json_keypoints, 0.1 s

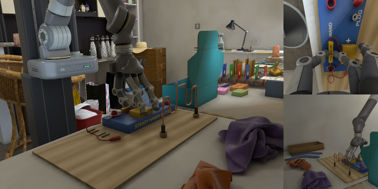R 562 8 861, 7 0 -100, 100 6 7, 6, tips 0 -16 173, 30 95 176, 0 14 177, -30 95 175. Base. Camera 1174 -512 1098, -70 67 -25, 69 72 -3
{"arm": {"points": [552.9, 7.5, 980.2, 548.7, 7.2, 859.6, 574.8, 8.7, 861.5], "thumb": [0.0, -15.5, 173.5], "index": [30.3, 94.5, 176.4], "middle": [0.0, 14.0, 176.6], "ring": [-30.3, 95.1, 175.5]}, "base": [0.0, 0.0, 0.000]}

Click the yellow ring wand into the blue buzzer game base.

{"arm": {"points": [553.0, 7.5, 980.1, 551.8, 7.5, 859.7, 571.7, 8.6, 861.2], "thumb": [0.0, -8.5, 171.5], "index": [30.3, 111.5, 167.4], "middle": [0.0, -1.0, 170.6], "ring": [-30.3, 110.2, 167.5]}, "base": [0.3, 0.0, 0.000]}
